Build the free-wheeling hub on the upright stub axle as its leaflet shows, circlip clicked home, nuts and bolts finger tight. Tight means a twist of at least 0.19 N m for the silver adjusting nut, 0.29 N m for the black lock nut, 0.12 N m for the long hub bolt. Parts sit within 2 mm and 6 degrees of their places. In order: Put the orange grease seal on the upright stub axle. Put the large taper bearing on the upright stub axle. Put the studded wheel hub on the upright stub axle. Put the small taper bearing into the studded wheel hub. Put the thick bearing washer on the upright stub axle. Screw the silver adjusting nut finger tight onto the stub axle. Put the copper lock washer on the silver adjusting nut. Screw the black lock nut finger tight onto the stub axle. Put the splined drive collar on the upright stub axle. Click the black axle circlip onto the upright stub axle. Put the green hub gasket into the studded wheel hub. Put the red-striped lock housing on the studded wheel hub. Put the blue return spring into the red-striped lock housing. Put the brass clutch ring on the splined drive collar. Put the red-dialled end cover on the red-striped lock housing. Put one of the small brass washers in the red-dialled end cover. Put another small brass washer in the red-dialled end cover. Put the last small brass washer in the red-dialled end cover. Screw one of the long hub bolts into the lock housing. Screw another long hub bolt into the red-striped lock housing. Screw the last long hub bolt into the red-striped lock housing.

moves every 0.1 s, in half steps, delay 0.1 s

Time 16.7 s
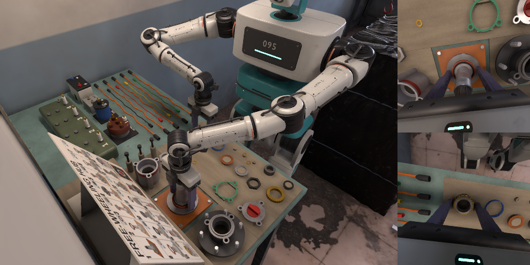C542 R505697462500600500569500427074e454613515 L488692377500600500569500427081e560608388

hold
R500500500502500499481
hold
hold
hold
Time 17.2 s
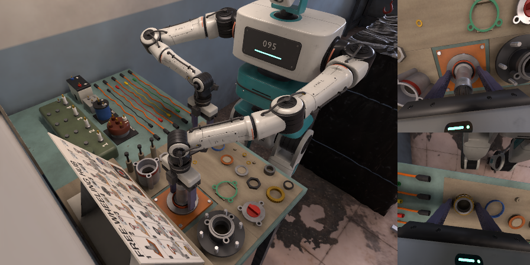C542 R505697462500600501569500427074e454613514 L488692377500600500569500427081e560608388

hold
hold
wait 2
R500490500 L500492500
R499476498 L500482500
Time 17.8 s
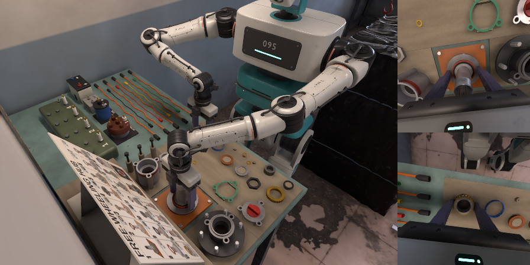C542 R505697462500600501569500427065e454613514 L488692377500600500569500427081e560608388

R497462486 L500464500
R494450470 L500446500
R488442447 L500422500
R483438425e497468446 L500404500
